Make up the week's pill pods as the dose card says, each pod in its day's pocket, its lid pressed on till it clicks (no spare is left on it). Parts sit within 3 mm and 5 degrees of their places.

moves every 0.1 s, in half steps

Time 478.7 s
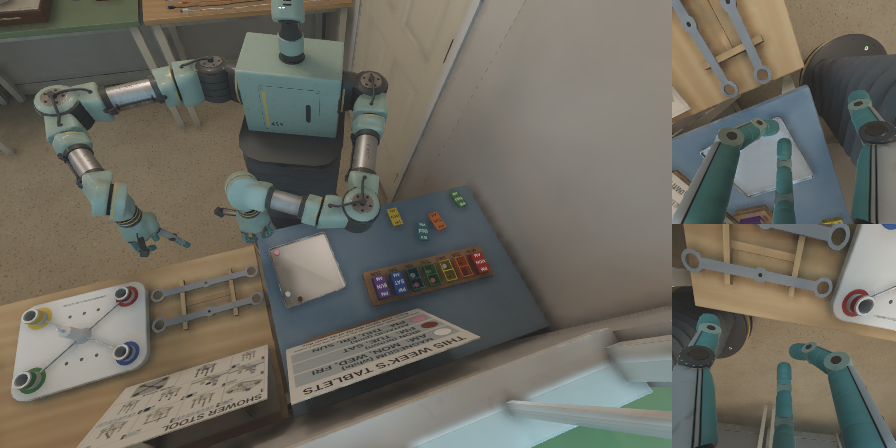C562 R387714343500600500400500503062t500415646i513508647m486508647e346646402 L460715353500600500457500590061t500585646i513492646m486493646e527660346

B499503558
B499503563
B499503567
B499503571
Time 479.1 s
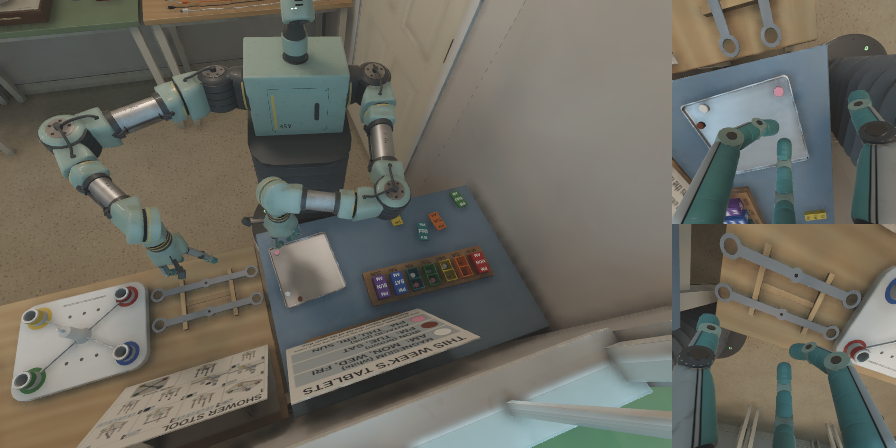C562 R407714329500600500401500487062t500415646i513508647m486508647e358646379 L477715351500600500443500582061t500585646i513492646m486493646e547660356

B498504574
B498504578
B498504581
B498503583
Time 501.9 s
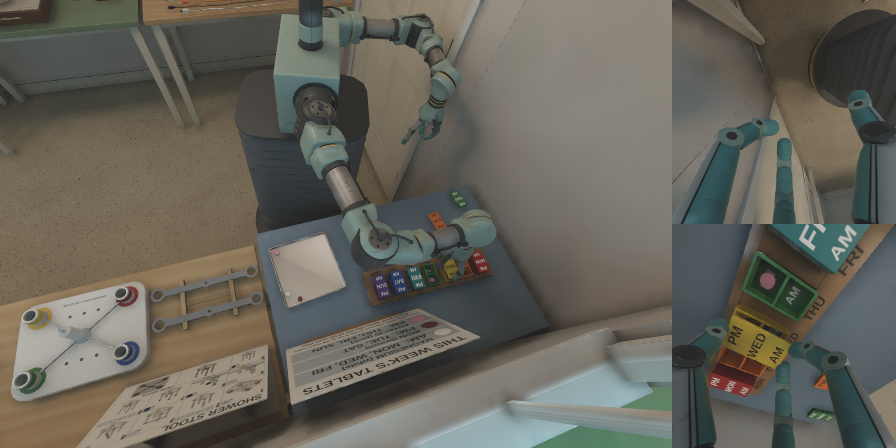C562 R607723342509599508474494596054t500425647i514506648m487506647e533657321 L601715465500600500411500453061t500585646i513492646m486493646e587657533

R497496501500502500500
hold
hold
R498498499502498501500
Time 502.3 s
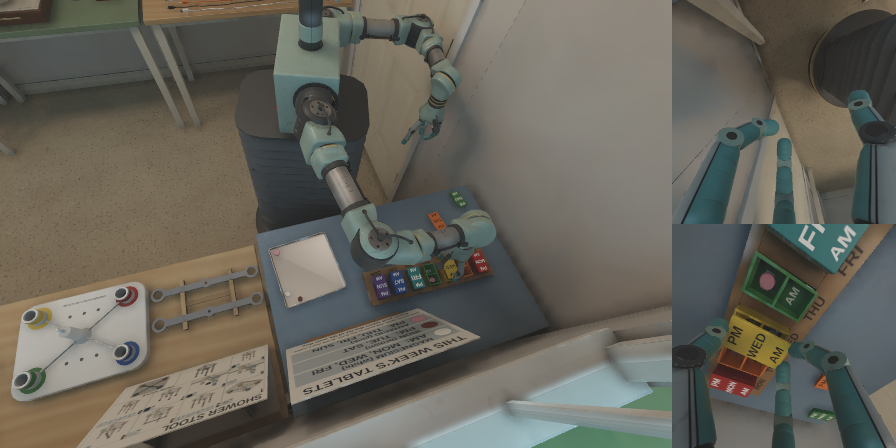C562 R607723342509599508475494597054t500425647i514506648m487506647e533657321 L601715465500600500411500453061t500585646i513492646m486493646e587657533

R499502497501496503500
R499504497
R498506499
R497506501
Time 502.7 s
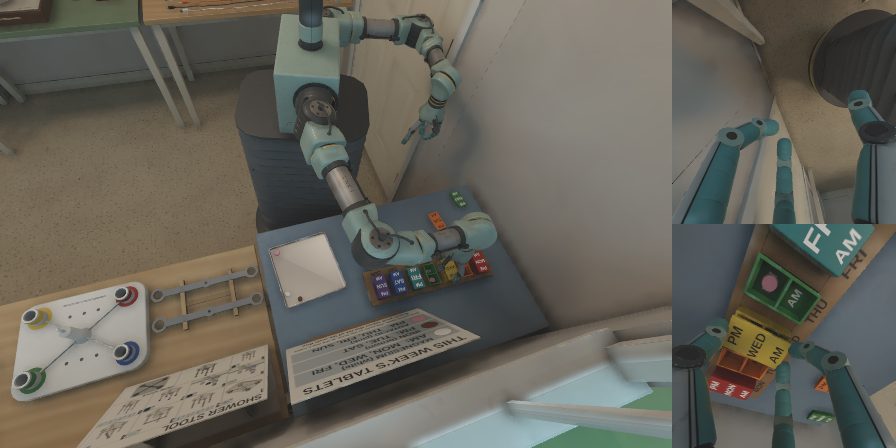C562 R607724342508599509473493596054t500425647i514506648m487506647e533657321 L601715465500600500411500453061t500585646i513492646m486493646e587657533

R497506501
R496504500
R496502499499500502500
R496500499
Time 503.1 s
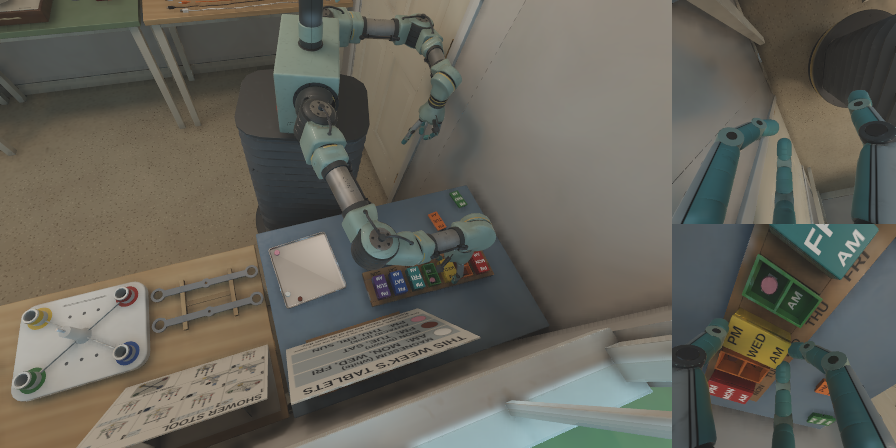C562 R607725341507599509473493596054t500425647i514506648m487506647e533658321 L601715465500600500411500453061t500585646i513492646m486493646e587657533

R497502501496500505500
R499502504492500510500
R502504505489500513500
R502504505488500515500
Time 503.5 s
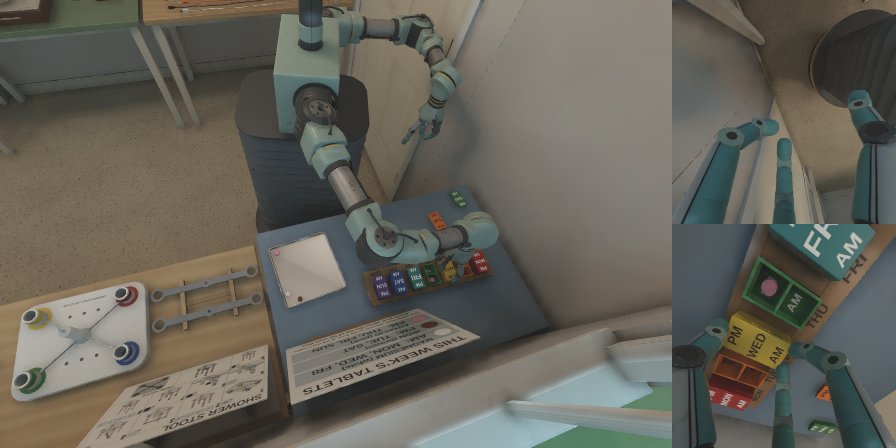C562 R607726341502600505474496596054t500425647i514506648m487506647e536658322 L601715465500600500411500453061t500585646i513492646m486493646e587657533

R502502505489500513500
hold
hold
R499496504497500501500
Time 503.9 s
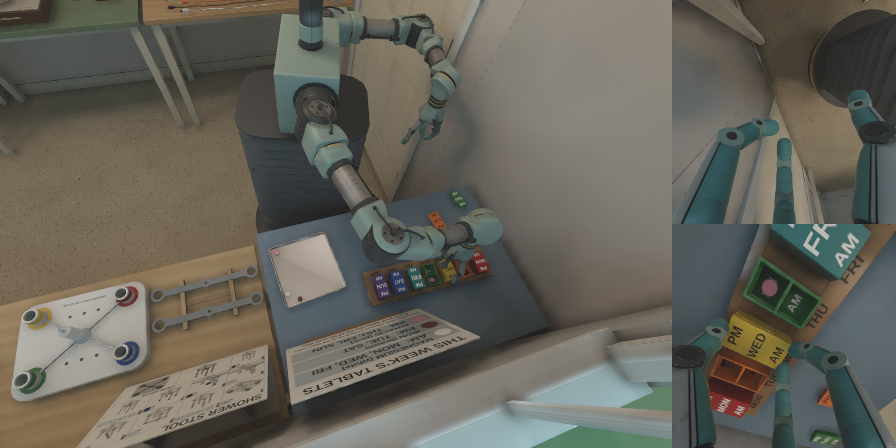C562 R607727342498600501474498596054t500425647i514506648m487506647e540658324 L601715465500600500411500453061t500585646i513492646m486493646e587657533

hold
hold
hold
R497496501
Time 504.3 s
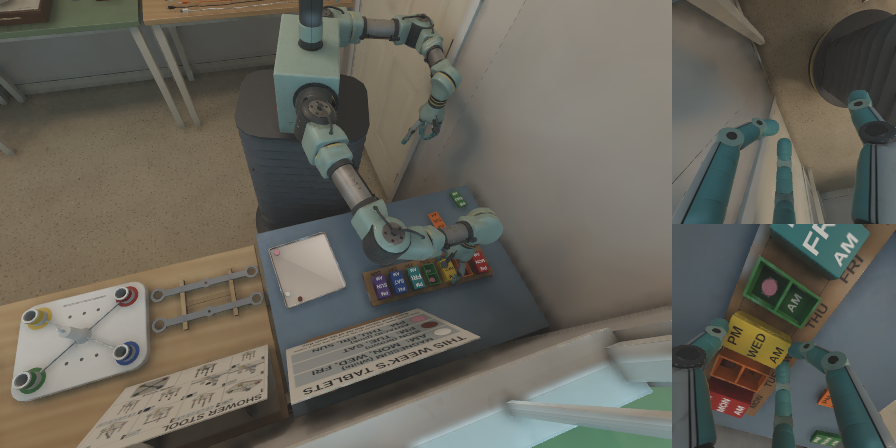C562 R607727342498600501474499597054t500425647i514506648m487506647e540658325 L601715465500600500411500453061t500585646i513492646m486493646e587657533

hold
Rt500501501i500503498m500503500
Rt500507504i500505497m499504499
Rt500514506i501506497m499505499
Rt500515506i500503498
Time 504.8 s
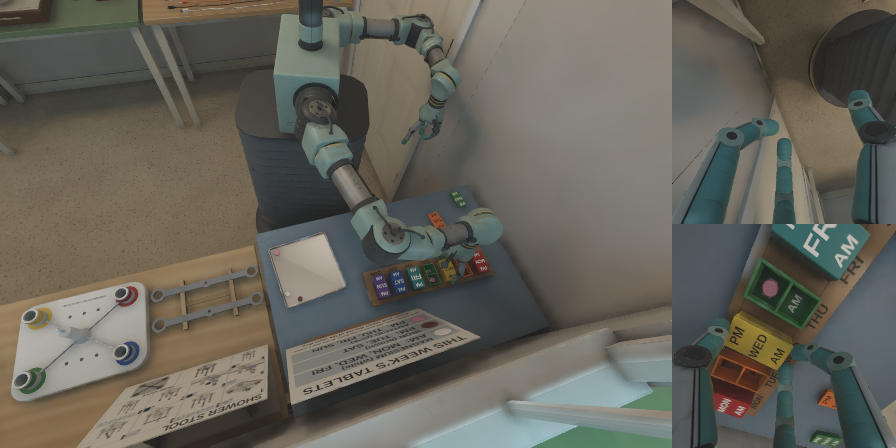C562 R607727341498600500474499597056t500426650i513510645m486510646e540657324 L601715464500600500411500453061t500585646i513492646m486493646e587657533

Rt500511505i500499500m499500500
Rt500502502i500495502m500496501
Rt500490497i497489501m501491501
Rt500476488i496486500m502488500
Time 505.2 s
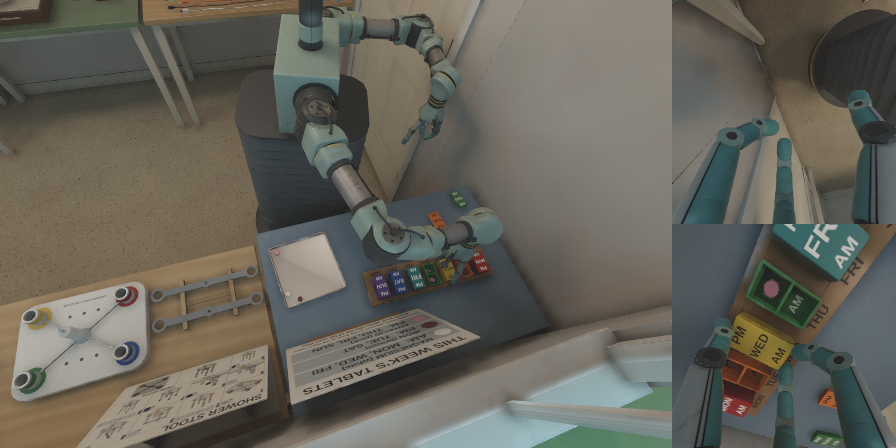C562 R607726341498600500474499597057t500425651i514509646m486509647e540657324 L601715465500600500411500453061t500585646i513492646m486493646e587657533

Rt500476487i496486500m503488499
Rt500482489i497492500m503494499
Rt500501500i498498499m503500498
Rt500510506i500505498m503507497
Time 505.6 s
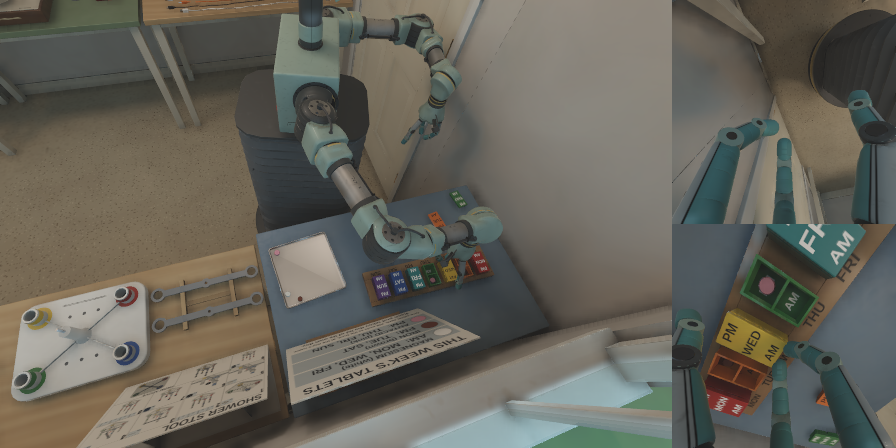C562 R607727342497600501474499596066t500402639i512501648m487502647e540658325 L601715465500600500411500453061t500585646i513492646m486493646e587657533

Rt500512507i505513499m499513498
Ri504514499m498513499
Rt500504502i504510499m497503501
Rt500503501i501499500m499496501
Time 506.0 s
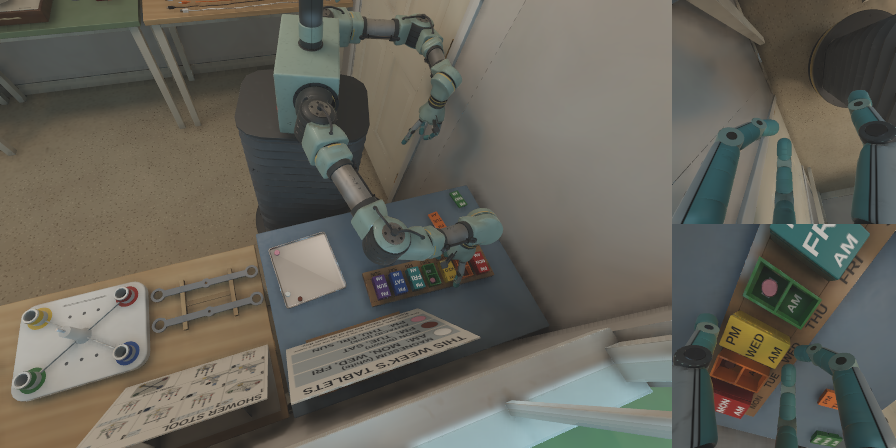C562 R607727341498600501474499597068t500414646i515515646m487514645e540658325 L601715464500600500411500454061t500585646i513492646m486493646e587657533

R498496506i499494500
R497496507t500501500i498493501m500496501
R496492509t500499500i498496500
R497486507
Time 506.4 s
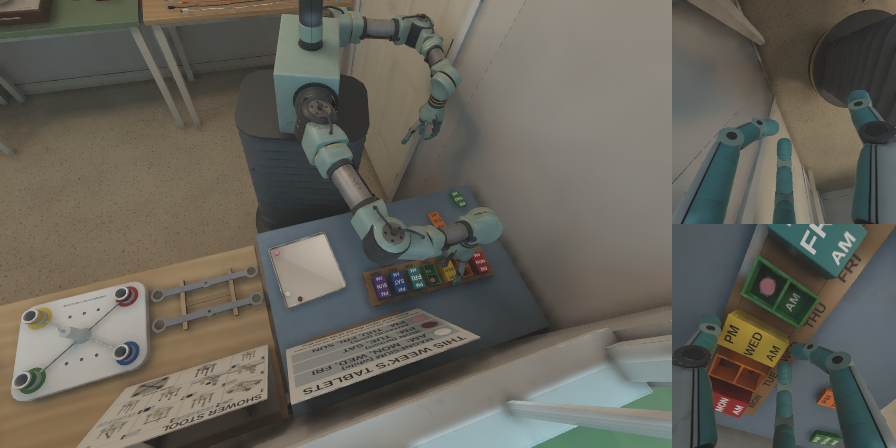C562 R607727342498600501474499597062t500416646i514509647m486508647e540658325 L601715465500600500411500453061t500585646i513492646m486493646e587657533

R497478503
R499476497
R503478482
R508486462499500497500
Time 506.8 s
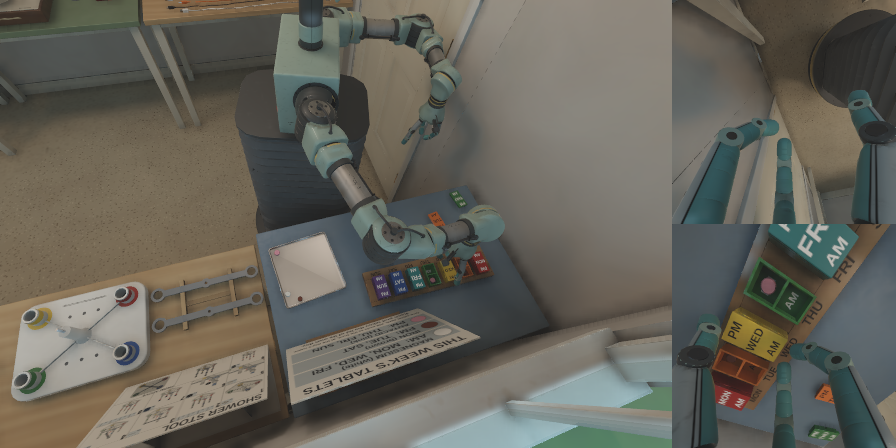C562 R607724342498600501474499596062t500415646i514508647m486508647e540656324 L601715465500600500411500453061t500585646i513492646m486493646e587657533

R512492447
R514498441500502496500
R511502453
R506508472
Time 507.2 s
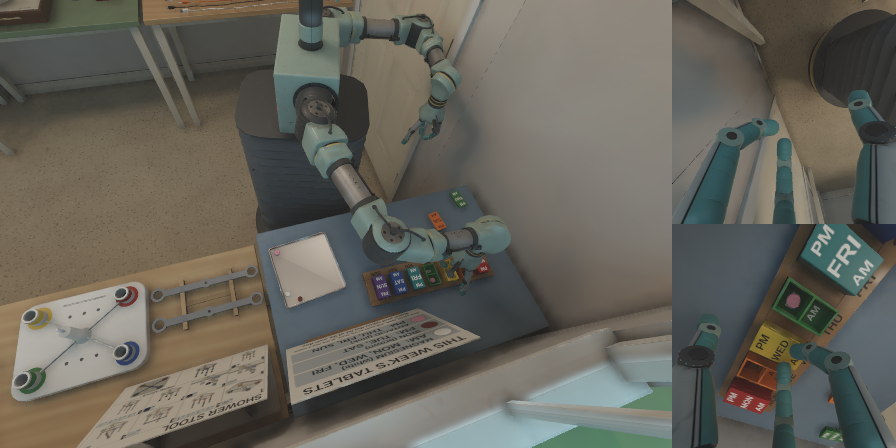C562 R609724333499600501474499597062t500415646i514508647m486508647e540656324 L601715464500600500411500453061t500585646i513492646m486493646e587657533

R502512488
R499516497
R497518501i500499500
R497524501i499499500
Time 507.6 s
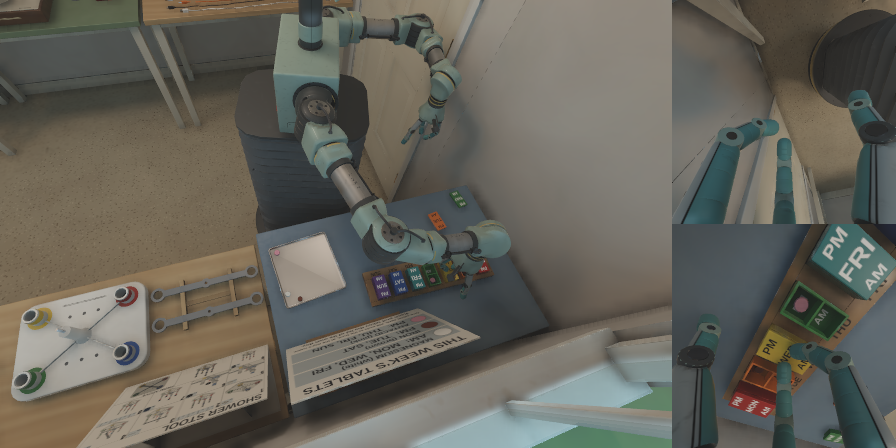C562 R610725332500600501475499597062t500415646i514508646m487507646e540657324 L601714465500600500411500453061t500585646i513492646m486493646e587657533

R498524499i499499501
hold
R497512497i498501502m499502502
R497500497i498502503m498504503
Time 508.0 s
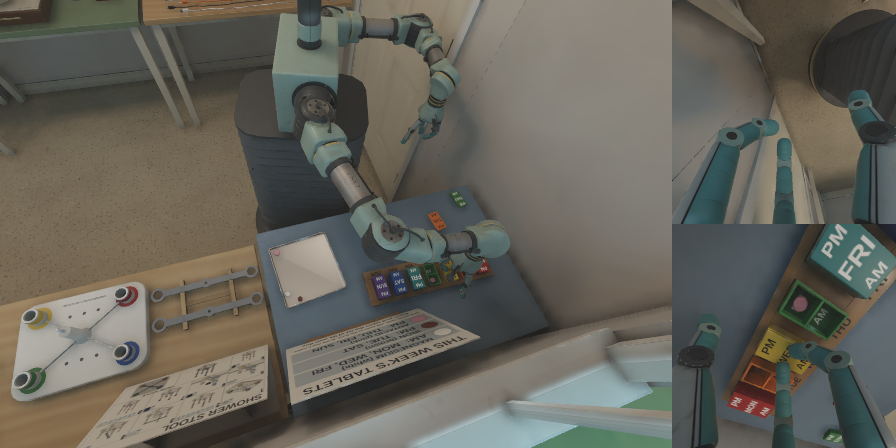C562 R610725332500600501475499597061t500415646i514507646m487507646e540657325 L601714465500600500411500454061t500585646i513492646m486493646e587657533

R497488497i497503503m498505503
R498476499i500501500m500501500
R497474501i501499498
R497476503i502498497m501498498
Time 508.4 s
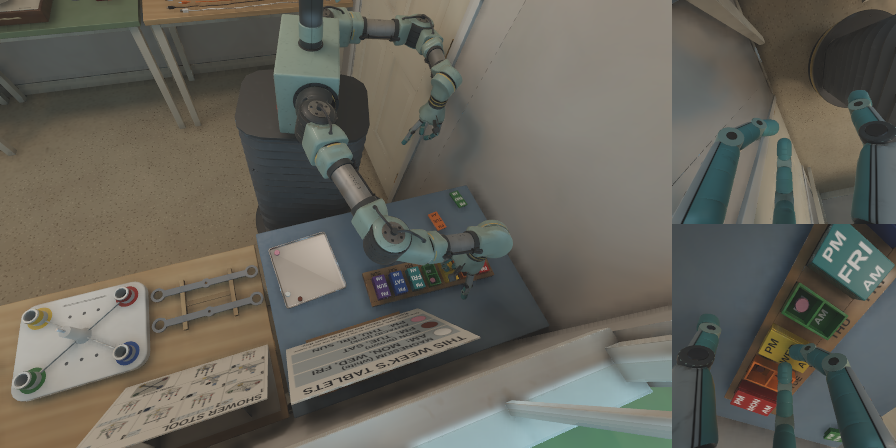C562 R610724331499600501475499597062t500415646i512509648m486509648e540656324 L601715464500600500411500453061t500585646i513492646m486493646e587657533

Ri501499499
hold
hold
hold
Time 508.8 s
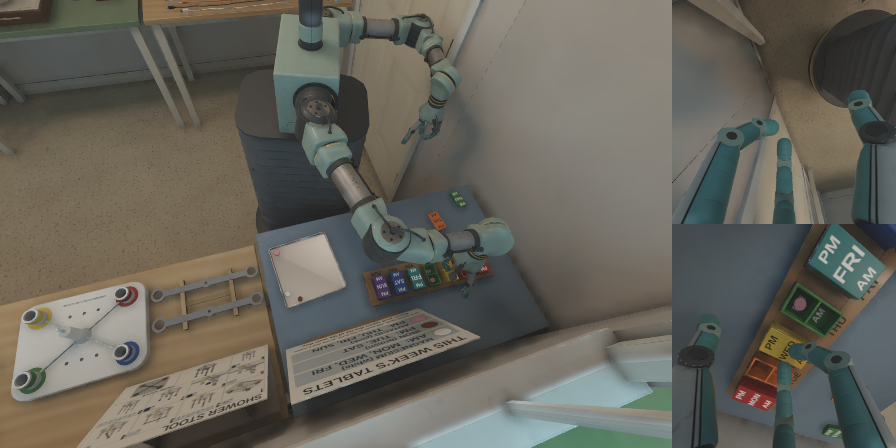C562 R610722331500600500475500597061t500415646i513507646m487508646e540655324 L601714465500600500412500453061t500585646i513492646m486493646e587657534

R498498510
R496496522500498500500
R495496552498496499500
R495496586498494499500
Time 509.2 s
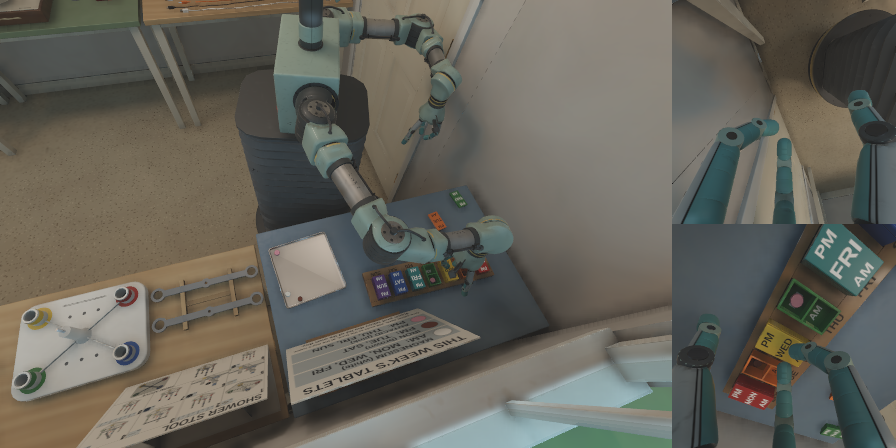C562 R610722333500600500474499597061t500415646i513507646m487508646e540655324 L601715464500600500411500453061t500585646i513492646m486493646e587657533

R495498626500490500500
R493498658500488500500e544506525
R491498676500488500500e557506535
R490498684500488500500
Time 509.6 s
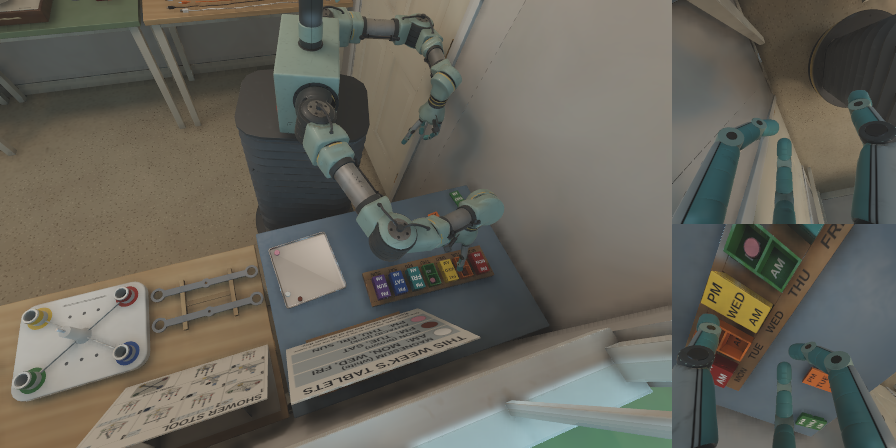C562 R609722356500600500468500595061t500415646i513507646m487508646e545656327 L601715465500600500411500453061t500585646i513492646m486493646e587657533

R489500680500488500500
R489506669502488501500
R490518638502490501500
R493528602502492501500
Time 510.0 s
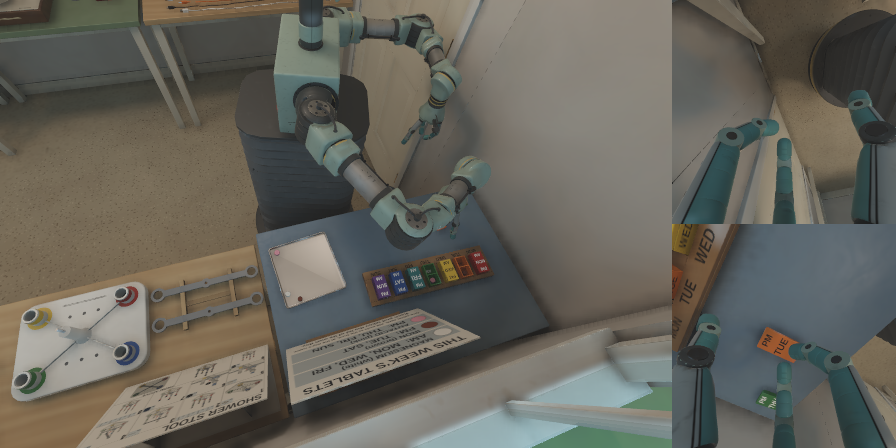C562 R608723380500600500463500593061t500415646i513507646m487508646e556659335 L601715465500600500411500453061t500585646i513492646m486493646e587657533

R495528562
R496522533
R497512514
hold
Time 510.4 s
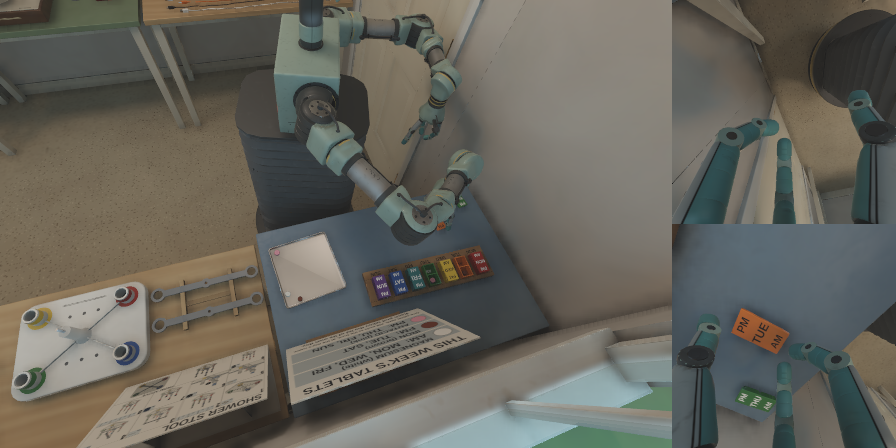C562 R607727391500600500461500592061t500415646i513507646m487508646e559662339 L601715464500600500411500453061t500585646i513492646m486493646e587657533

hold
hold
R497504501
R497514501
R497526501
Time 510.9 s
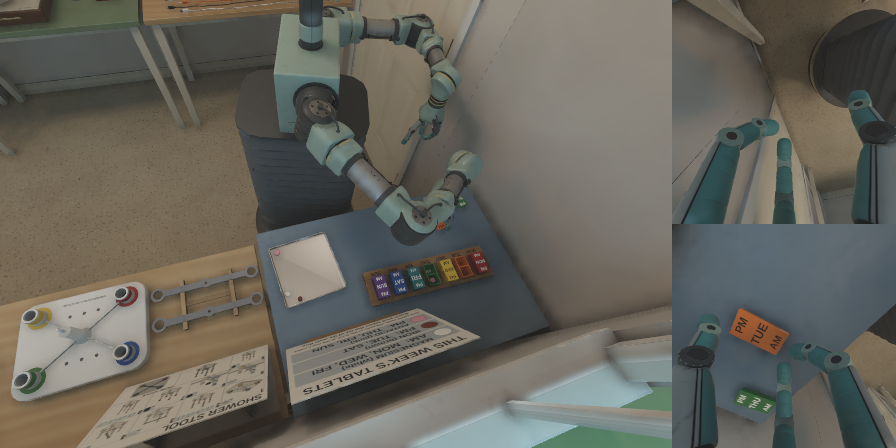C562 R607729391500600500461499592061t500415646i513507646m487508646e559663339 L601715465500600500411500453061t500585646i513492646m486493646e587657533

R497532501
R499532502
R497526501
R497516501
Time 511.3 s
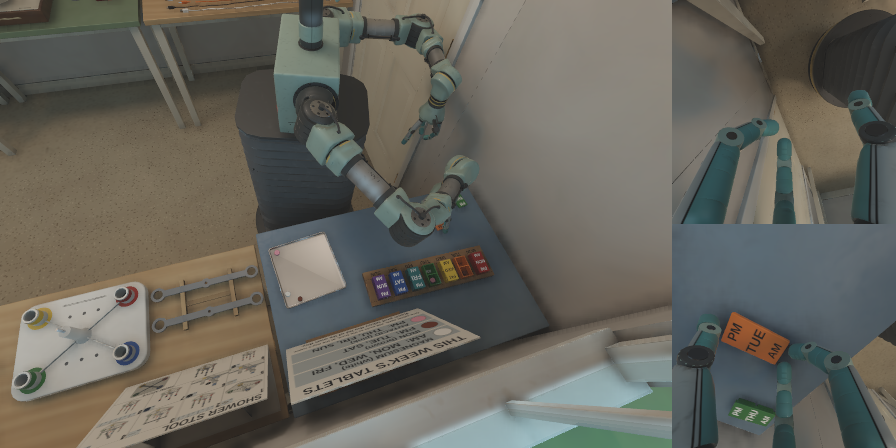C562 R607734391499600500461499592061t500415646i513507646m487508646e559666340 L601715465500600500411500453061t500585646i513492646m486493646e587657533

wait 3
R497498501
hold
hold
Rt500505500
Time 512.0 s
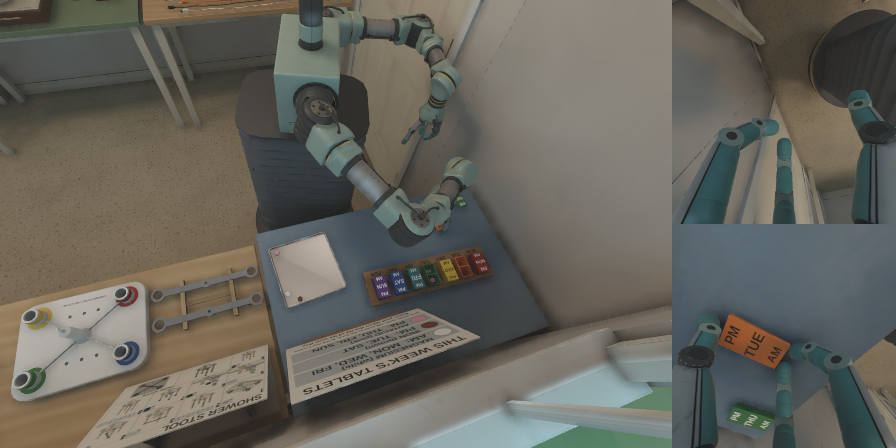C562 R607735391500600500461499592061t500415646i513507646m487508646e559666340 L601715465500600500411500453061t500585646i513492646m486493646e587657533

Rt500505499
Rt500506500
Rt500512500
Rt500514501
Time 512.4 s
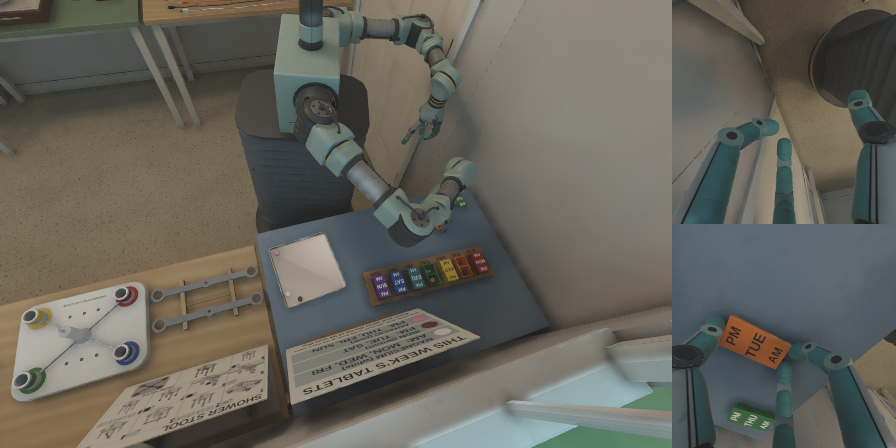C562 R607735391500600500461499592056t500423646i513507646m487508646e559666340 L601715465500600500411500453061t500585646i513492646m486493646e587657533

Rt500516500i500500501
Rt500518499m499498501
Rt500519499i500496500m499495500
Rt500518501i500491499m499490500
